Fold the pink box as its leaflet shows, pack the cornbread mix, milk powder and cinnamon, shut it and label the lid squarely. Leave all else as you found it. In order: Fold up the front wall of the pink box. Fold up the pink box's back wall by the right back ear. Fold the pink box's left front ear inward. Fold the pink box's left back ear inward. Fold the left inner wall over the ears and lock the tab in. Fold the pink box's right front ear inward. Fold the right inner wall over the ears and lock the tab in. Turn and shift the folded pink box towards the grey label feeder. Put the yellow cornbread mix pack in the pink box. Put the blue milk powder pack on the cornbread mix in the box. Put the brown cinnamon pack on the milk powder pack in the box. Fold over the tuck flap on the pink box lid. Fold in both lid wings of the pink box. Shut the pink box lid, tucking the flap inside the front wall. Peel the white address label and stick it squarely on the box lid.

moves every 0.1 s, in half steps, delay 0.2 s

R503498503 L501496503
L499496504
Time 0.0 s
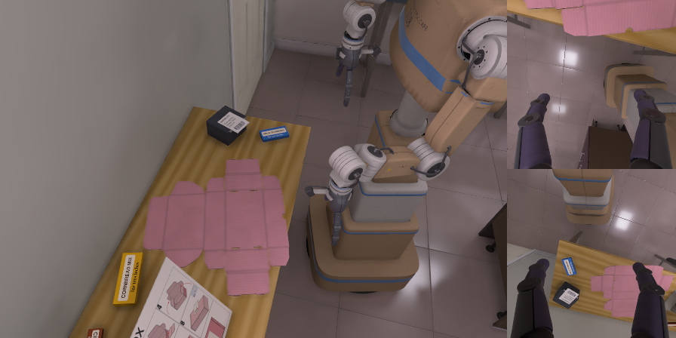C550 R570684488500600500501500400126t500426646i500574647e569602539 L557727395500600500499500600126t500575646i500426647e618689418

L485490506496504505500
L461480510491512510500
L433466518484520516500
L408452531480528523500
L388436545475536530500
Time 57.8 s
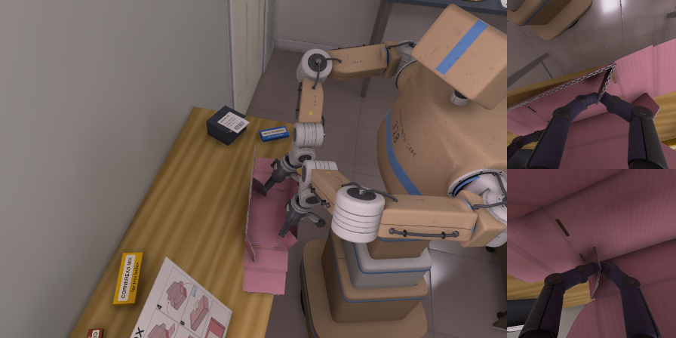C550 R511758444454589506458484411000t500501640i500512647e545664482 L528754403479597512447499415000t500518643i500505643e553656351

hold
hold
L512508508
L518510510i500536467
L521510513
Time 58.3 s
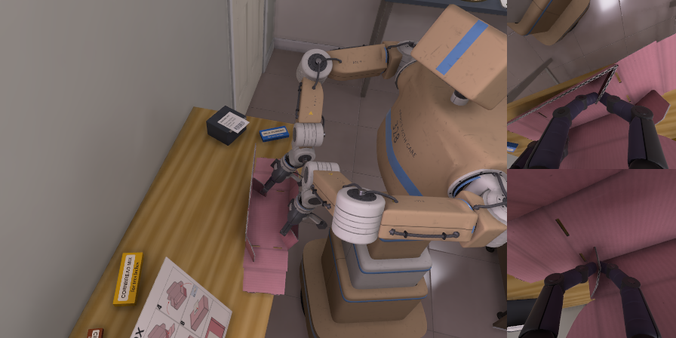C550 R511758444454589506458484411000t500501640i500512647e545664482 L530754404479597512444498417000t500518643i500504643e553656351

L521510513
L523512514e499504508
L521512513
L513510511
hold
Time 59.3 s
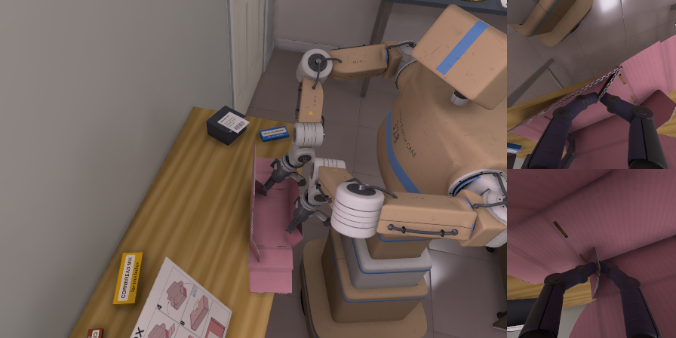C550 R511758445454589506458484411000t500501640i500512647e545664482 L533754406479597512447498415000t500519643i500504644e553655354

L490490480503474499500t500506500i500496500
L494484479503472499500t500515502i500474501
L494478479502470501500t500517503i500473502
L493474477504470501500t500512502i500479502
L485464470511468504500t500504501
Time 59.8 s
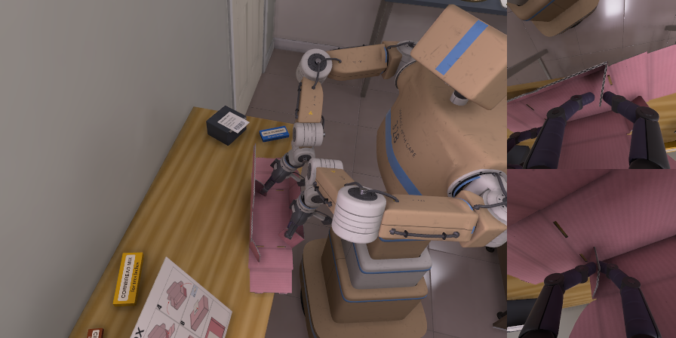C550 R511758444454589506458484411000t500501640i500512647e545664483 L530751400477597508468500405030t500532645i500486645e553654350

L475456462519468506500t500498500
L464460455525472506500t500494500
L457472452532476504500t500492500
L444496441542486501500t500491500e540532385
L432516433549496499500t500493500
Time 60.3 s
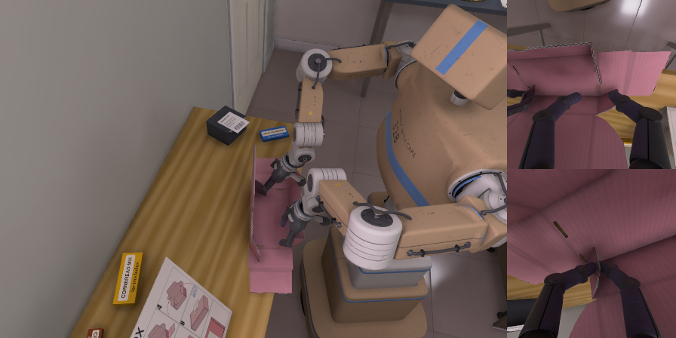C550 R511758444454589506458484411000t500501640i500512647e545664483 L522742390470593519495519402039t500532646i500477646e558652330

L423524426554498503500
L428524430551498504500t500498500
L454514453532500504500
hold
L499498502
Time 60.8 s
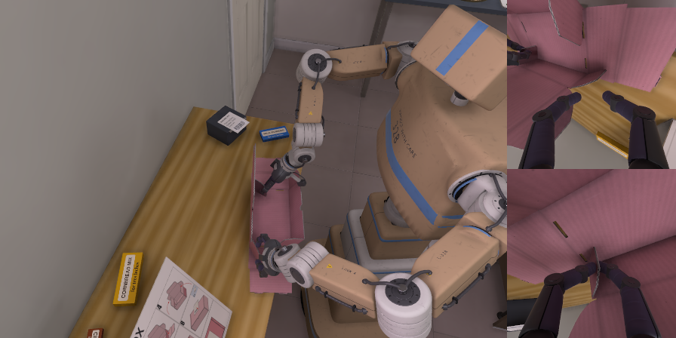C550 R511758444454589506458485411000t500501640i500512647e545663483 L504746374468578555497557418032t500525646i500477646e569667309

hold
hold
hold
L499500502
hold
hold
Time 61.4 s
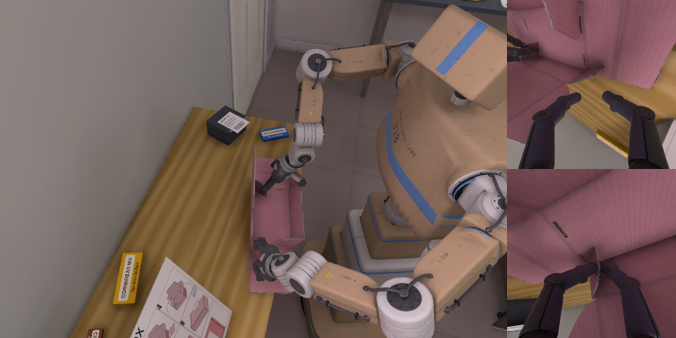C550 R511758444454589506458484411000t500501640i500512647e545664483 L504746374468577555497557418032t500525646i500477646e569667309

hold
L492510504500498500500
L484524505500496500500
R506520502 L485532506500496500500
L494534504
L501532503
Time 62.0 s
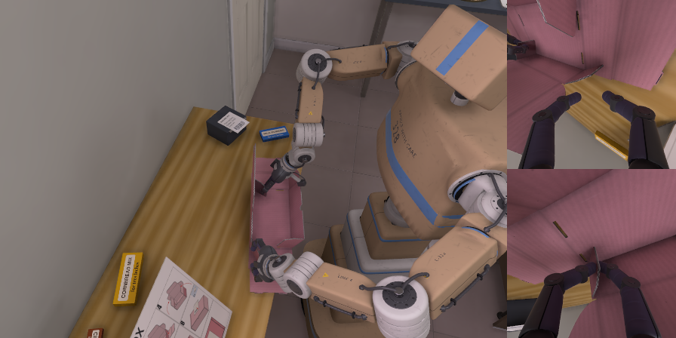C550 R511758444454589506458484411000t500501640i500512647e545663483 L501750374467577555499557418032t500525646i500477646e567670311

L507532504
L518522510
L527508515
L531500521
L532498525e501496496
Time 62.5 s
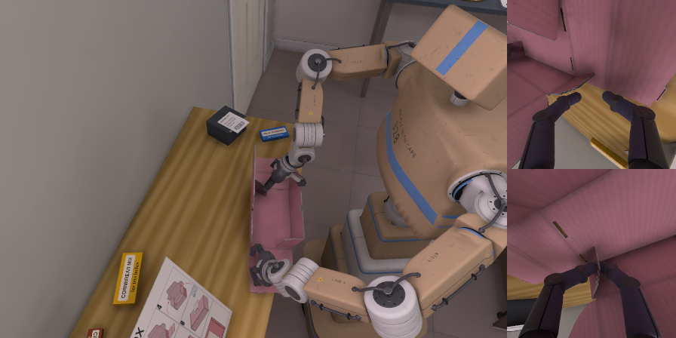C550 R511758444454589506458485411000t500501640i500512647e545663483 L503758376467577554499557418032t500525646i500477646e568675311

L526498530
L522498535i500499501
L518502542i500495502
L512502546i500493502
L505502548i500490503
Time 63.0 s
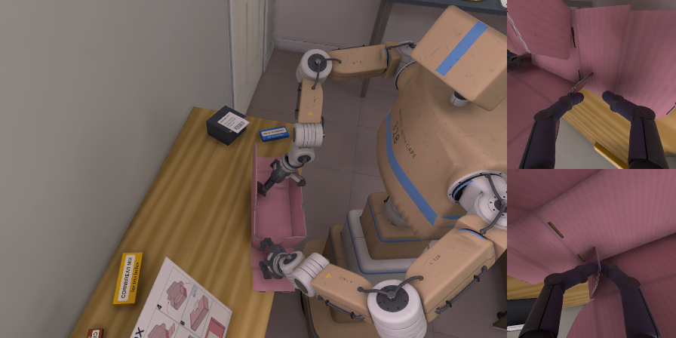C550 R511758445454589507457485411000t500501640i500512647e545664483 L510758382466577555499558418026t500525646i500482645e568675311

L495502547i500490502
L489502547i500489502
L486504550i500487503
L482506549i500482504
L474504540i500484504
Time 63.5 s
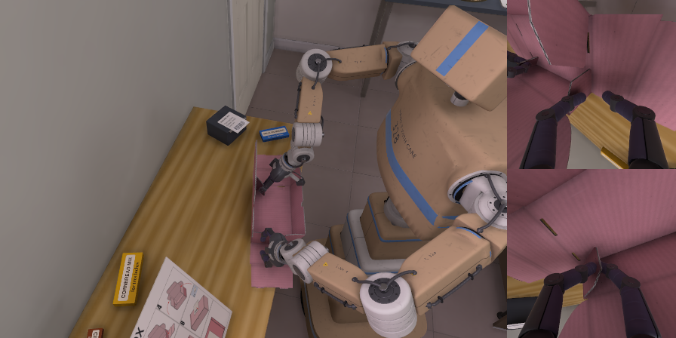C550 R510758446454588508457485411000t500500641i500511647e545664483 L509757391466576555499558419022t500525646i500486644e564676317

Li500488502
L500496500i500493501
L514494484i500498500
L524494472i500501500
R511516497 L524492459i500504499e518488466
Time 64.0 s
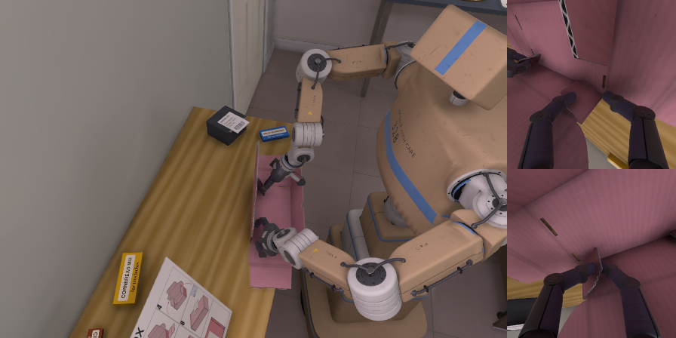C550 R511758445454589507457485411000t500501640i500512647e545664482 L506758397467577555499557418041t500525646i500467648e562677321

R511512497 L521486450i500505499e525480458
R509508499500498494500 L521474442504500501500i500507499e534482448
R509506499 L523462436508498503500i500506499e549482436
L530456430513498504500e558484433
L536458423518496504500
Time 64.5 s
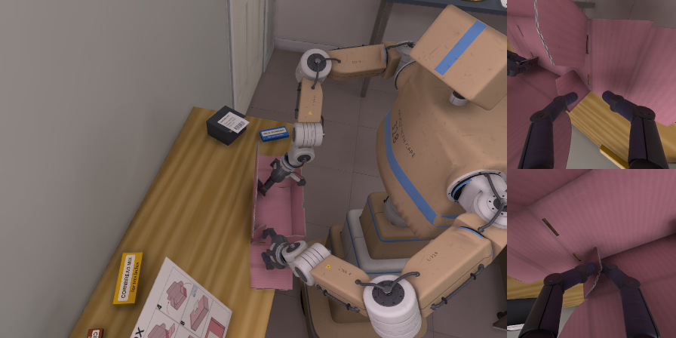C550 R511758445454589507458485411000t500500640i500512647e545663482 L512754383466576556499559419036t500525646i500472647e571672307

L542470419522496503500
L547484416524496504500
L549494415526496504500
L550502420526496504500
L545522435527498502500
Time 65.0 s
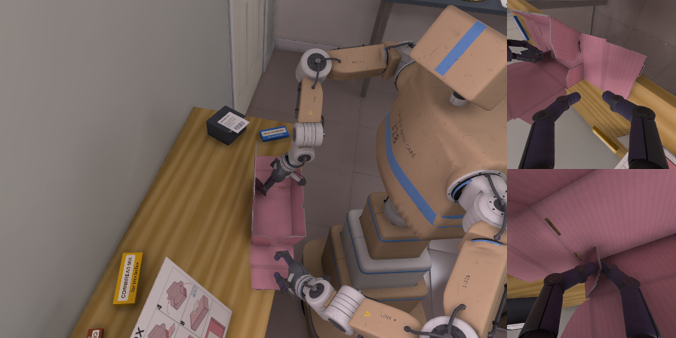C550 R511758445455589507458486411000t500500641i500512647e545663483 L522746361460563567500573432033t500525646i500475647e595672289

L537544451525498502500
L529568470523498501500
L524578485518498502500
L516556495512500502500
hold
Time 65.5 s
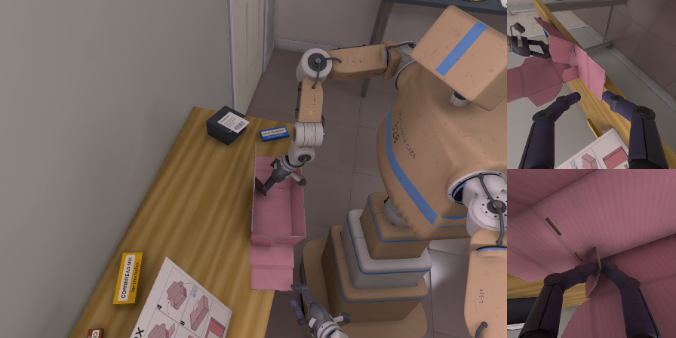C550 R511758445455589507458486411000t500500641i500512647e545663483 L532757347458545579500587450033t500525646i500475647e601683289

hold
hold
hold
hold
R504506499 L492510531
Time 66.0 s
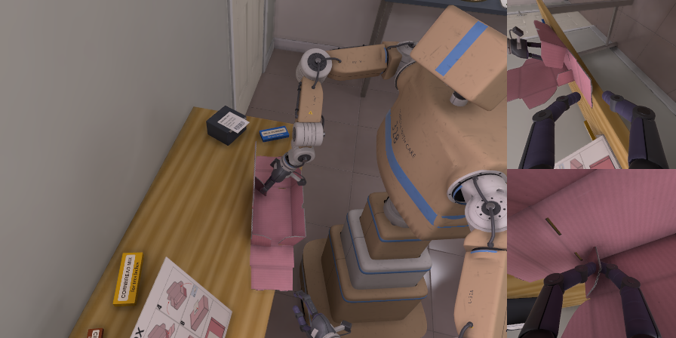C550 R511758445455589507458486411000t500500641i500512647e545663483 L533762347457542580499588453033t500525646i500475647e601685290

R503504499 L484520560e463522523
R502502501 L482518561498502499500e462520525
R502502501 L483508545e473514518
L484504535
L486502531
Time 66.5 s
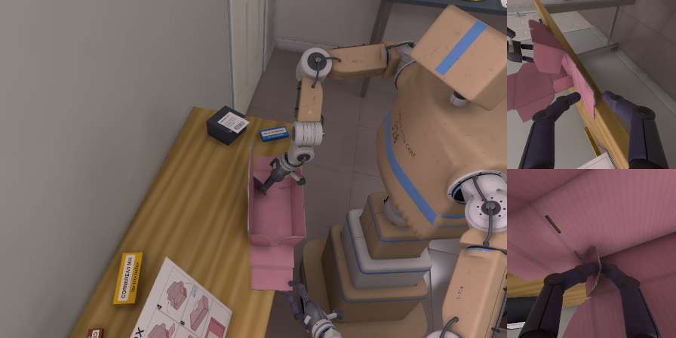C550 R511757445455589507458486411000t500500641i500511647e545662483 L529766358458542580499588453033t500525646i500475647e594689294

L491500520
hold
hold
hold
hold
hold
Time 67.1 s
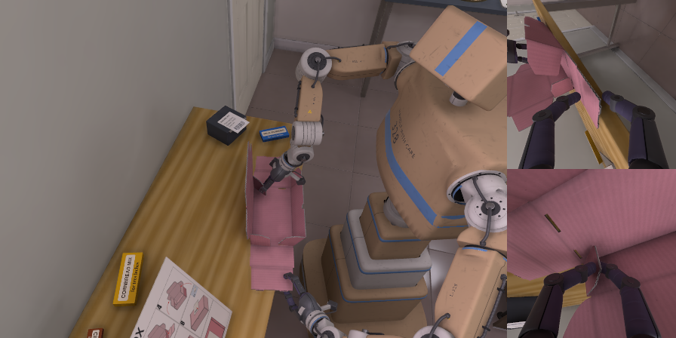C550 R511757445455589507458486411000t500500641i500511647e545662483 L527767362458543580499588453033t500525646i500475647e592691296

L502496501
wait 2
L501496503
hold
Lt500496500i500505500
hold
Lt500496500i500505500
Lt500496500i500506500
Lt500496500i500506500
Lt500496500i500506500
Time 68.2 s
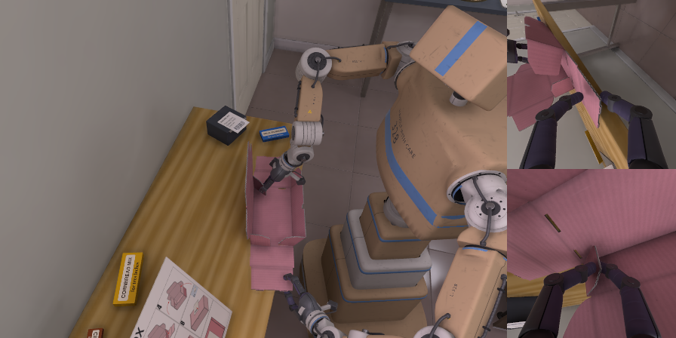C550 R511757445455589507458486411000t500500641i500511647e545662483 L527767362458543580499588453022t500520646i500481647e592690296

Lt500496500i500506500
Lt500496500i500506500
Lt500496500i500506500
Lt500496500i500506499
Lt500496500i500506499
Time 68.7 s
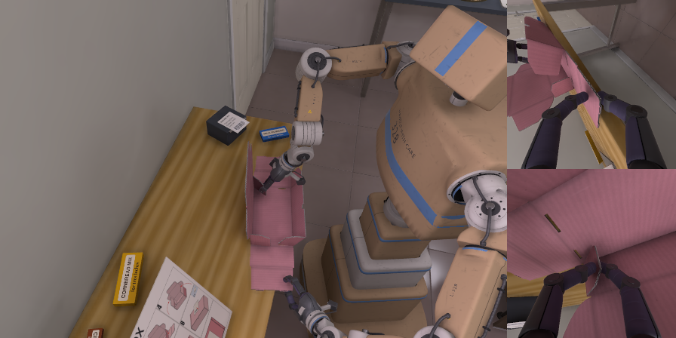C550 R511757445455589507458486411000t500500641i500511647e545662483 L527767362458543580499588453008t500514646i500489647e592690296

Lt500495500i500505500
Lt500498499i500504498
Lt500493496i500511494
Lt500489494i500518490
Lt500488494i500518490
Li500518491
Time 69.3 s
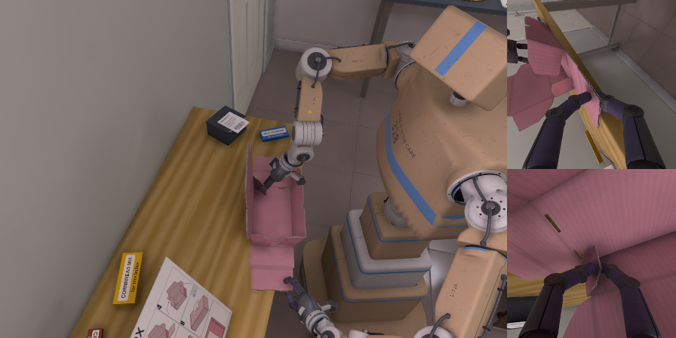C550 R511757445455589507458486411000t500500641i500511647e545662483 L527767362458542580499588453001t500511645i500493646e592690296

hold
hold
L502472507488502498500
L501448515478504497500
L500438519474506496500
L501436522472508495500
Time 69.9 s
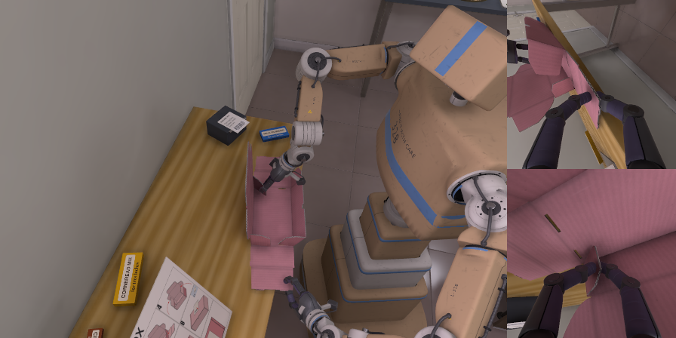C550 R511757445455589507458486411000t500500641i500511647e545662483 L527763362459547578499586448000t500510645i500494646e592684293

L501436530468508496500
L500440538466508495500
L500442544464508494500
L500446551464506494500e434440539
L501452555464504494500
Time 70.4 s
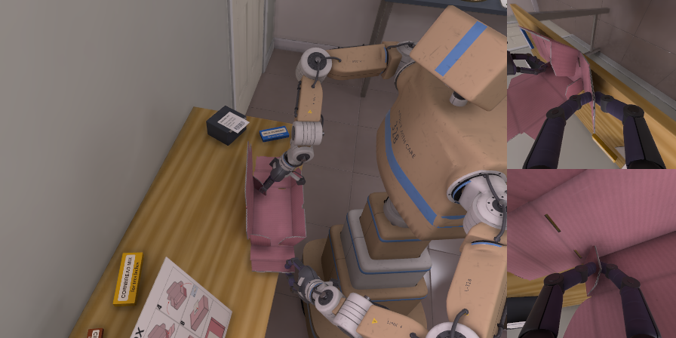C550 R511757445455589507458486411000t500500641i500511647e545662483 L527748369466569564499567426000t500509644i500495646e587669293

L501456559462504494500
L501466561465504492500
L499472565467504491500
L500478570469502492500
L503482568471502492500
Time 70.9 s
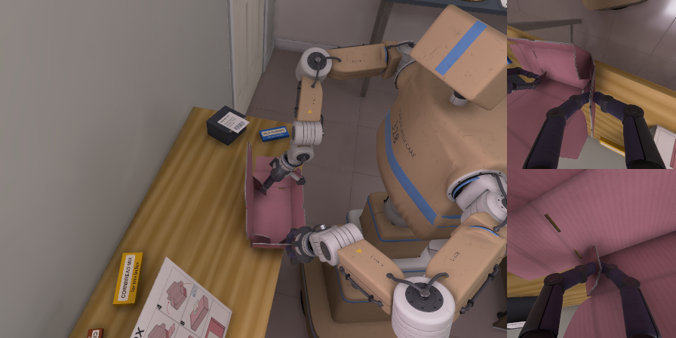C550 R511757445455589507458486411000t500500641i500511647e545662483 L527739382473588539498540408000t500509644i500495646e567654313

L504488546482502496500t500492497i500518490
L503492518494500498500
hold
hold
L503498505t500493497i500515492
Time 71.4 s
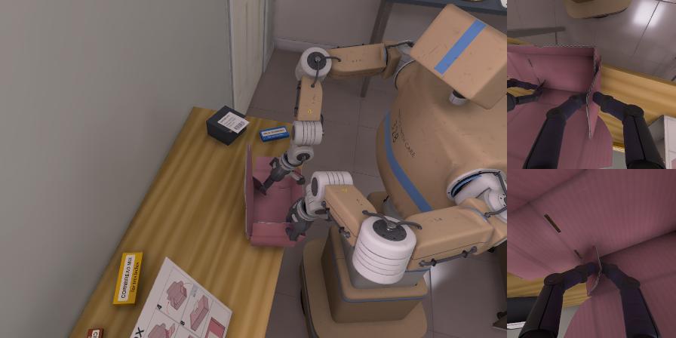C550 R511757445455589507458486411000t500500641i500511647e545662483 L528736392477594524498524403000t500509644i500494646e559648329

Lt500498499i500506497
Lt500501500i500499500
Lt500503500i500497500
Lt500505500i500495500
Lt500517501i500481500
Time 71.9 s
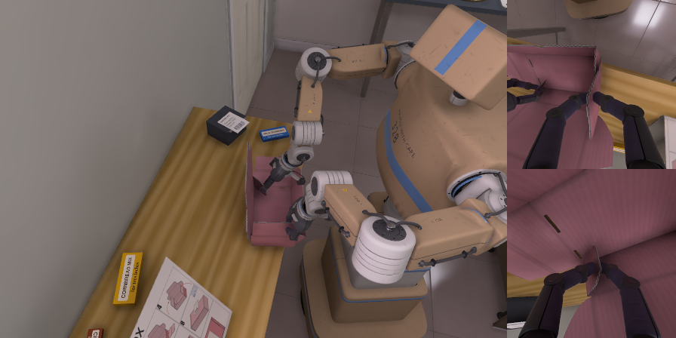C550 R511757445455589507458486411000t500500641i500512647e545662483 L528736393477594524498524403000t500510644i500493646e559648329

L502498501t500533500i500471500
Lt500536499i500474500
Lt500530498
Lt500518498
L502494501t500508499
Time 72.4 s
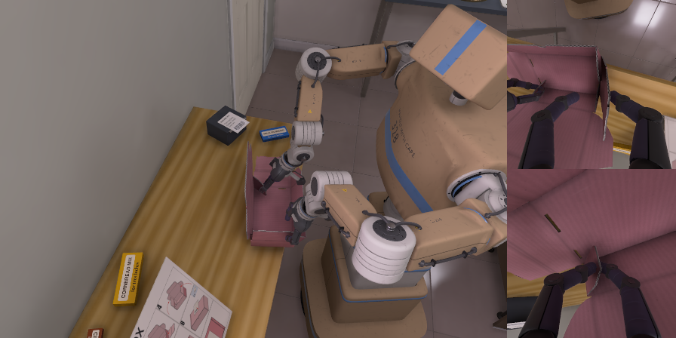C550 R511757445455589507458486411000t500500641i500512647e545662483 L528736392477594524498524403062t500545645i500466647e559648329

L510464489509488492500t500496501e516480476
L517434474518474483500t500487502
L513442454530460474500t500485503
L503472440539448466500t500488502
L498494430544440462500t500492501
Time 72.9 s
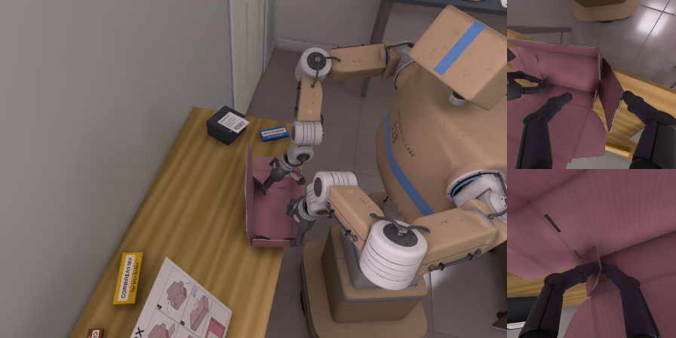C550 R511757445455589507458485411000t500500641i500511647e545662483 L529728389481593530513533406070t500549645i500462646e565645318

L499504428547438461500
L506518430547438461500t500498500
Rt500522486i500455467 L515532435545440460500
L526548441545438460500e576560443
L532558447544442464500e576552456
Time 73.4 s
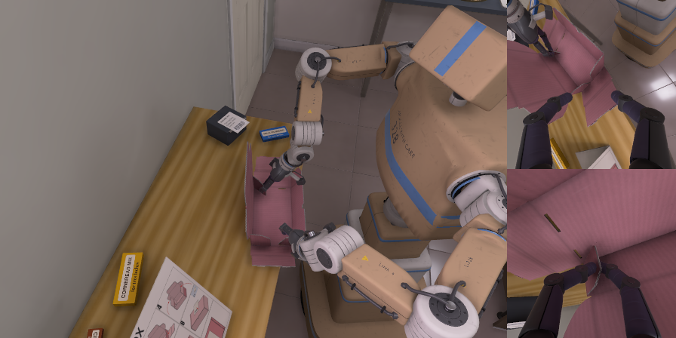C550 R510757445455589507458486411000t500500641i500511647e545662483 L530729370488580559572548450060t500539646i500462646e584661295

L524538466528462478500e549532474
L511514487e518514491
hold
hold
hold
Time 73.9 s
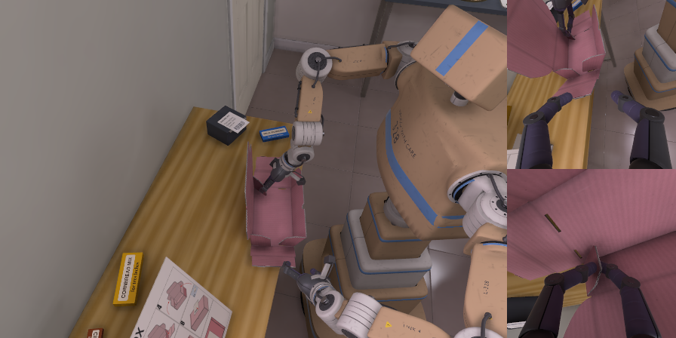C550 R511757445455589507458486411000t500501641i500512647e545662483 L534738361481566572592538490060t500539646i500462646e595668288

hold
L510518495500498500500
L520538490
L524548485501496498500
L523546489
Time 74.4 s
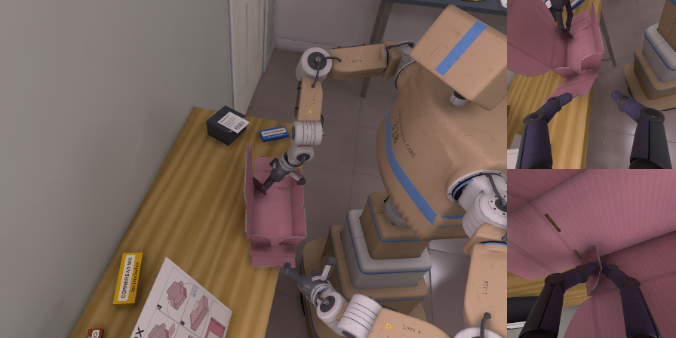C550 R511757445455589507458486411000t500501641i500512647e545662483 L536742360480566572592537491060t500539646i500462646e597669288

L516538508499498502500
L510532528
L505528542501500504500
L501520547500500506500
L500502551502500513500
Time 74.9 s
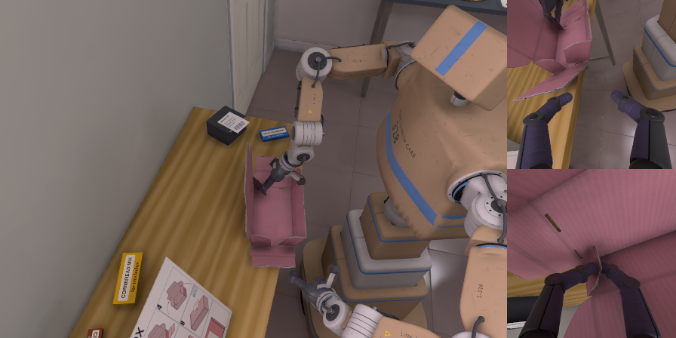C550 R511757445455589507458486411000t500501641i500512647e545662483 L540753363479566572592538492060t500539646i500462646e596675289

L500482551502500520500
L503472549501502522500
L502470551501502522500e492502504
L500476551503502518500
L499480552504500514500
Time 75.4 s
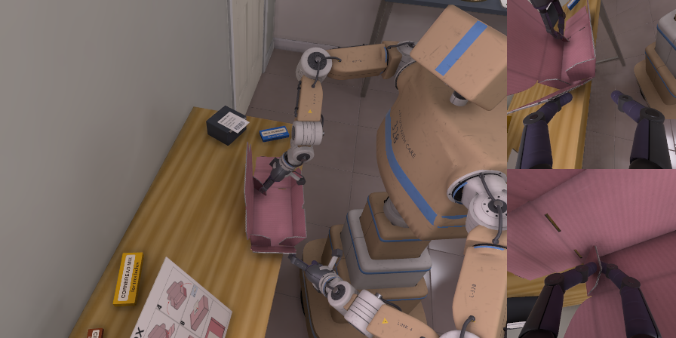C550 R511757445455589507458486411000t500501641i500512647e545662483 L539750377469560573584553492060t500539646i500462646e594677290

L501486555503500511500
L502490551501502509500
R506512502 L501492534
R508516501 L502496513i500499501
R510520501
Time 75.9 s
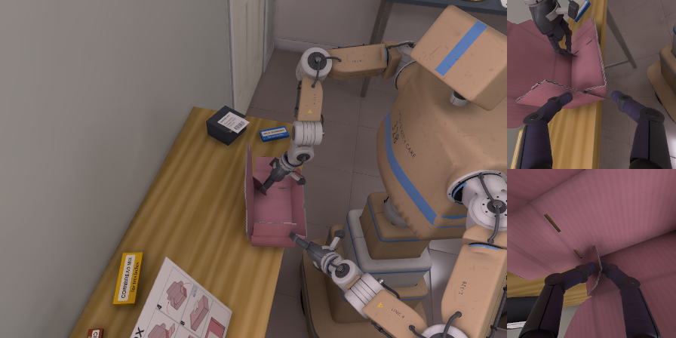C550 R511757445455589507458485411000t500501641i500512647e545662483 L539747389464556575579561493059t500539646i500463646e590681294

R510522501 Li500499501
R508520503 Li500499500
Rt500520486i500454465
hold
Li500499500
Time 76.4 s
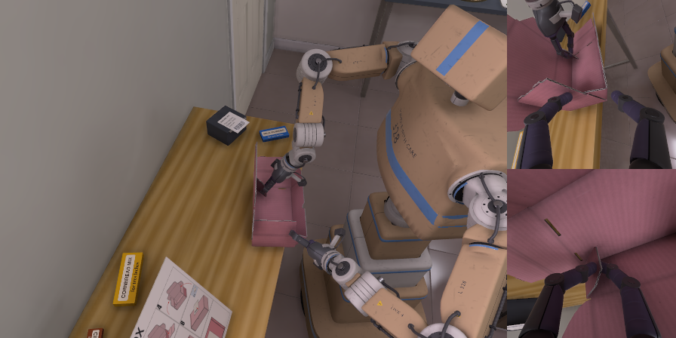C550 R511758444454589507458485411000t500501640i500512647e545664483 L539747389464556575579561493060t500539646i500462647e589681294

hold
Li500499500
R506520502 L503498505501500504500
R506522502 L504496508502498507500
R506524502 L504496512502498507500
R505528504 L504498520502500507500
R507528504 L501498528
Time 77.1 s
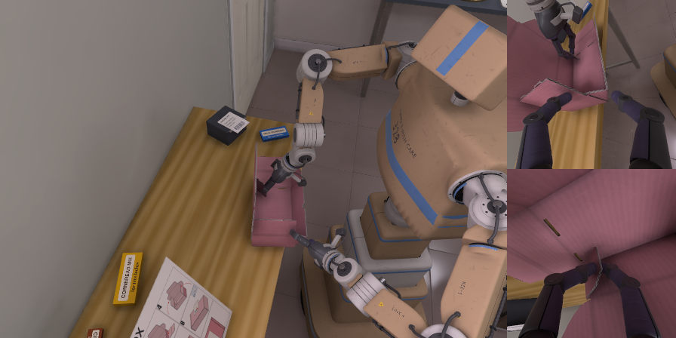C550 R511758444454589506458485411000t500501640i500512647e545664482 L539746390461554575577564494061t500539646i500461647e590682294

L493498527
L486502523499500497500
L478504516
L471504511499500497500
L467504510499500497500e473494516
